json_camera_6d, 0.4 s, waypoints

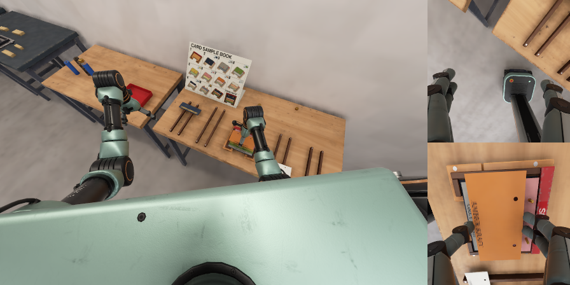R 170 -21 831, 0 44 90, 42 -81 40, 73, tips 0 -46 146, 12 44 147, -12 44 147. L -364 -110 708, 0 44 90, 99 -11 5, 126, tips 0 75 145, 12 -74 147, -12 -74 147. Base. Camera 1660, 0 -44 -90
{"right": {"position": [0.170, -0.021, 0.831], "rotation": [-0.906, -0.380, 0.186, 0.423, -0.813, 0.399], "gripper": 0.073, "thumb": [0.000, -0.046, 0.146], "index": [0.012, 0.044, 0.147], "middle": [-0.012, 0.044, 0.147]}, "left": {"position": [-0.364, -0.110, 0.708], "rotation": [-0.118, -0.892, 0.437, 0.993, -0.106, 0.052], "gripper": 0.126, "thumb": [0.000, 0.075, 0.145], "index": [0.012, -0.074, 0.147], "middle": [-0.012, -0.074, 0.147]}, "base": [0.000, 0.000, 0.000]}

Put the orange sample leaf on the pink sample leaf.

{"right": {"position": [0.173, -0.021, 0.831], "rotation": [-0.906, -0.380, 0.185, 0.423, -0.813, 0.399], "gripper": 0.058, "thumb": [0.000, -0.041, 0.146], "index": [0.012, 0.041, 0.147], "middle": [-0.012, 0.039, 0.146]}, "left": {"position": [-0.364, -0.110, 0.709], "rotation": [-0.118, -0.892, 0.437, 0.993, -0.106, 0.052], "gripper": 0.126, "thumb": [0.000, 0.075, 0.145], "index": [0.012, -0.074, 0.147], "middle": [-0.012, -0.074, 0.147]}, "base": [0.000, 0.000, 0.000]}
